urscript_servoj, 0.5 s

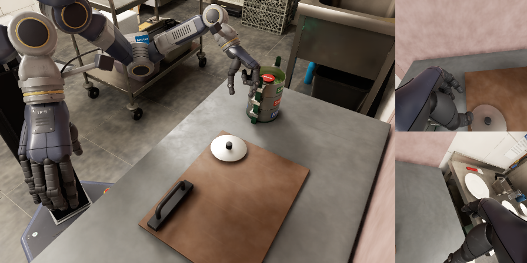R joints 0 110 -95 83 76 -100 109, 494 30 315, 0 0 -100, 88 -48 0, 96, tips 15 -12 123, 21 106 124, 4 106 125, -13 107 122, -28 104 102. L joints 93 43 -39 86 62 -82 2, 405 557 201, 31 -39 -87, -83 -55 -5, 26, tips 15 -16 124, 15 -72 125, 6 -43 74, -10 -40 66, -21 -39 59. Torso joints 599. Base. Camera 890 1 738, -56 44 -70, 62 78 -1
servoj([-0.0021, 1.9226, -1.6650, 1.4514, 1.3223, -1.7453, 1.8943]) # right
rq_move(0) # right
set_thumb([0.015, -0.012, 0.123]) # right
set_index([0.021, 0.106, 0.124]) # right
set_middle([0.004, 0.106, 0.125]) # right
set_ring([-0.013, 0.107, 0.122]) # right
set_little([-0.028, 0.104, 0.102]) # right
servoj([1.6220, 0.7559, -0.6814, 1.5015, 1.0840, -1.4283, 0.0317]) # left
rq_move(185) # left
set_thumb([0.015, -0.016, 0.124]) # left
set_index([0.015, -0.072, 0.125]) # left
set_middle([0.006, -0.043, 0.074]) # left
set_ring([-0.010, -0.040, 0.066]) # left
set_little([-0.021, -0.039, 0.059]) # left
set_torso([0.599])
set_base([0.000, 0.000, 0.0000])

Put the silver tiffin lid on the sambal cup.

servoj([-0.0036, 1.9233, -1.6647, 1.4502, 1.3227, -1.7463, 1.8941]) # right
servoj([1.5819, 0.5156, -0.5896, 1.2855, 1.2290, -1.3479, -0.1901]) # left
rq_move(193) # left
set_thumb([0.014, -0.019, 0.124]) # left
set_index([0.016, -0.075, 0.125]) # left
set_middle([0.006, -0.043, 0.075]) # left
set_ring([-0.010, -0.041, 0.066]) # left
set_base([0.000, 0.000, -0.0002])
